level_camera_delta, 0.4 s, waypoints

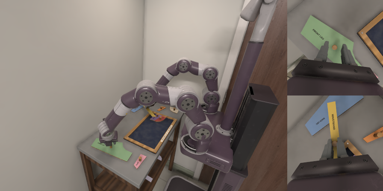R 48 619 1041, -23 86 46, 90 0 44, 16. L -185 639 639, -8 88 47, 99 0 17, 40. Base. Camera 691, 1 44 90, 100 -3 0

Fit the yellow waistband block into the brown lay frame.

R488500451499439500484 L500500500501501500500 B500500500
